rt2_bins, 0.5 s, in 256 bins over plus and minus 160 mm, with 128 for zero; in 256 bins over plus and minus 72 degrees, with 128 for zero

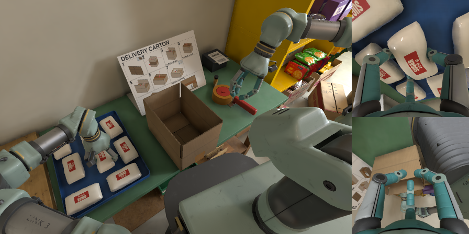R 391 -222 257, -9 41 -91, -82 49 30, 20, tips 0 -18 146, 16 9 147, -15 9 147. L 473 303 39, 0 -1 -100, -19 98 -1, 59, tips 0 40 147, 30 -18 146, -32 -19 146. Base. Camera 24 168 733, 58 -23 -78, -39 -92 -2

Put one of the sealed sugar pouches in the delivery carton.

0 128 128 128 128 128 128 220 128 128 128 128 128 128 128 128 128 128 94 205 124 125 128 168 128 131 129 131 126 129 124 125 129 128 128 128
